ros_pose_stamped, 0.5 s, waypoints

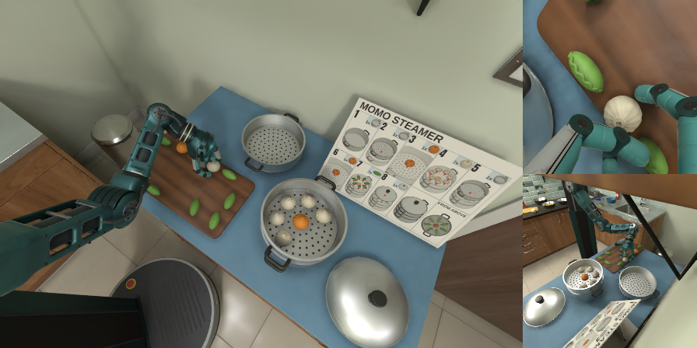R 497 277 35, 24 -20 -95, -73 61 -31, 57, tips 0 29 106, 35 20 152, -36 21 152. Base. Camera 437 -174 739, 23 44 -87, 90 -44 1
pose: {position: {x: 0.4966, y: 0.2774, z: 0.0351}, orientation: {x: -0.417, y: 0.896, z: -0.140, w: 0.066}}
gripper: {position: 0.0574}
thumb: {thumb_x: 0.0000, thumb_y: 0.0290, thumb_z: 0.1064}
index: {index_x: 0.0354, index_y: 0.0204, index_z: 0.1524}
middle: {middle_x: -0.0356, middle_y: 0.0206, middle_z: 0.1521}
base: {forward: 0.0000, left: 0.0000, turn_left: 0.000}

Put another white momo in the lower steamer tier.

pose: {position: {x: 0.4968, y: 0.2773, z: 0.0354}, orientation: {x: -0.417, y: 0.896, z: -0.140, w: 0.067}}
gripper: {position: 0.0443}
index: {index_x: 0.0274, index_y: 0.0154, index_z: 0.1524}
middle: {middle_x: -0.0266, middle_y: 0.0156, middle_z: 0.1521}
base: {forward: 0.0003, left: 0.0000, turn_left: 0.001}
